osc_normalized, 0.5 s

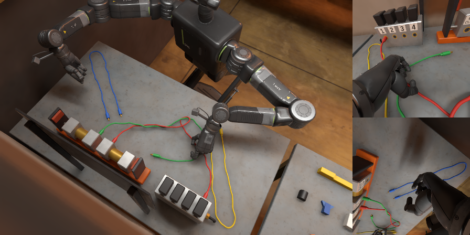R 588 -201 983, -11 87 -47, -2 -48 -88, 15, tips 18 26 106, 17 68 108, 6 43 74, -10 40 66, -21 39 60. L 425 324 868, 28 -32 -91, -76 -65 -1, 15, tips 17 -26 107, 17 -68 108, 6 -44 71, -10 -41 62, -21 -39 57. Base. Camera 748 528 1943, -32 -30 -90, -72 69 2

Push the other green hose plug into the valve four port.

[0.000, 0.000, 0.000, 0.000, 0.000, 0.000, 0.69, 0.000, 0.000, 0.000, 0.000, 0.000, 0.000, 0.000, 0.000, 0.000, 0.000, 0.000, 0.000, 0.000, 0.000, 0.000, 0.003, -0.003, 0.091, 0.000, 0.000, 0.000, 0.63, 0.000, -0.014, -0.001, 0.004, 0.021, 0.001, 0.002, 0.003, 0.015, 0.001, 0.001, 0.023, -0.003, 0.000, 0.007, 0.000, 0.000, 0.000]
